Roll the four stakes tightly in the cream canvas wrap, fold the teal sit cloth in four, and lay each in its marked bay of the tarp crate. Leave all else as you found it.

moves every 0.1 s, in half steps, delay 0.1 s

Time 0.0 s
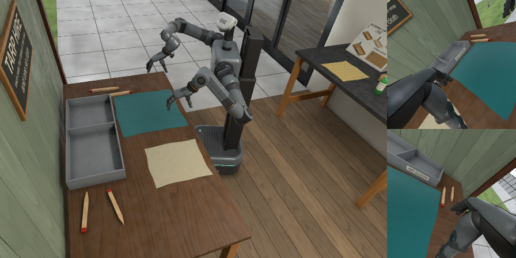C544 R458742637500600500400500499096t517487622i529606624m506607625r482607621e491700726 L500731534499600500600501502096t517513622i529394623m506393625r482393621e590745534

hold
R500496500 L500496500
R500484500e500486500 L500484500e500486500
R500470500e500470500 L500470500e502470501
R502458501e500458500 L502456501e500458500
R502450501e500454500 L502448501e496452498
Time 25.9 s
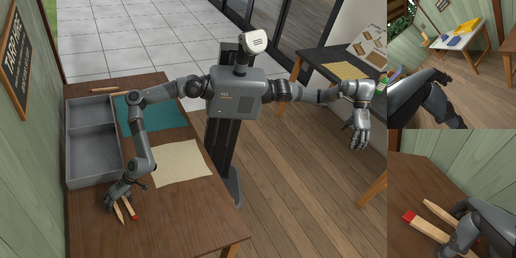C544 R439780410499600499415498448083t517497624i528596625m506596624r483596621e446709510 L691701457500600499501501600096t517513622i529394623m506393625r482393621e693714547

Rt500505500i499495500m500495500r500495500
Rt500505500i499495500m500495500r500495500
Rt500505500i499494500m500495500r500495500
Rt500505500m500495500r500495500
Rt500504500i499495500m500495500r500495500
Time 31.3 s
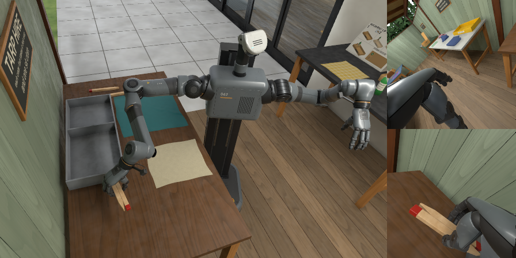C544 R438754410498600499414498449031t517520623i525567625m506568625r486568621e444695513 L691701457500600499501501600096t517513622i529394623m506393625r482393621e694714546

B500500488
B501500486
Rt501516497 B501500485
B500500484
B500500484
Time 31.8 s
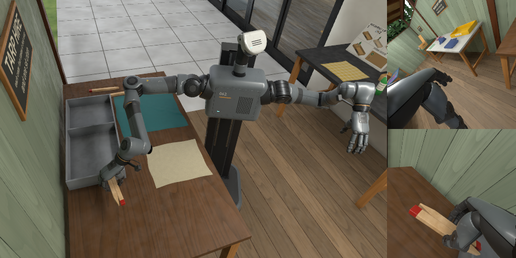C544 R432754417498600499412498453031t517520623i525567625m506568625r486568621e442695518 L686701451500600499506501600096t517513622i529394623m506393625r482393621e694714540

B501500483
B501500483
B500500484
Rr500498500 B500500485
Ri499491497 B500500486
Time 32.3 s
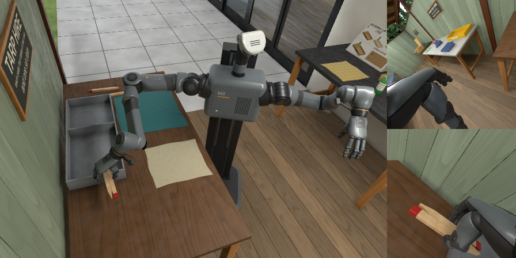C544 R424754425498600499409498459031t517520623i525567625m506568625r486568621e441695526 L680701443500600499512501599096t517513622i529394623m506393625r482393621e693714533

B500500488
Rr500497499 B500500490
B501500492
B501500494
hold
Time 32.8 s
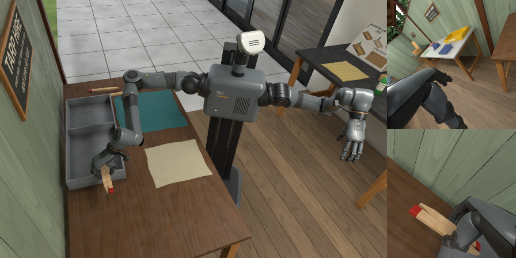C544 R419754431498600499407498462031t517520623i525567624m506568625r486568621e440695532 L676701439500600499516501599096t517513622i529394623m506393625r482393621e693714527

B500500499
B500500498
B500500496
B500500493
B500500490
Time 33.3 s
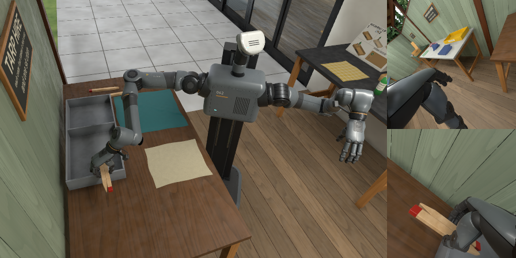C544 R418754433498600499407498463031t517520623i525567624m506568625r486568621e440695533 L675701438500600499517501598096t517513622i529394623m506393625r482393621e692714526

B500500487
B500500485
B500500485
Rt502516497 B501500484
B501500484
